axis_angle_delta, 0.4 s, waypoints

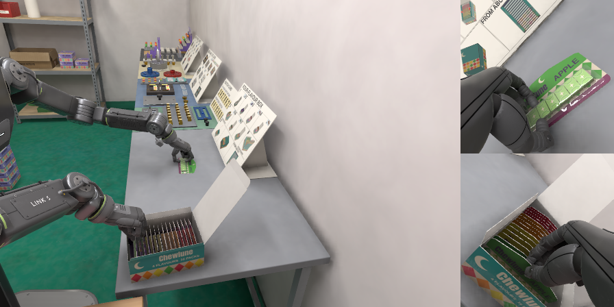R 489 -110 88, 10 -1 -99, 93 37 9, 0, tips 13 35 104, 20 45 105, 7 43 105, -9 36 47, -18 36 42. L 564 400 -2, 0 0 -100, -99 -13 0, 9, tips 14 -23 90, 15 -51 91, 6 -37 60, -8 -34 53, -18 -33 48. Base. Camera 666 -661 643, 8 87 -49, 100 -5 6

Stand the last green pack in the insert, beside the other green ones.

right position: 0.1 0.0 -0.2; thumb: 0.0 -0.2 0.0; index: 0.0 0.1 0.0; middle: 0.0 0.2 0.0; ring: 0.0 0.0 0.0; little: 0.0 0.0 0.0
left position: 0.1 0.0 0.0; rotation: -0.07 0.99 0.15 0.1; gripper: 0.0; thumb: 0.0 -0.7 -0.3; index: 0.1 0.9 -0.4; middle: 0.0 0.0 -0.3; ring: 0.0 0.0 -0.2; little: 0.0 -0.1 -0.3
base: 0.0 0.0 0.0
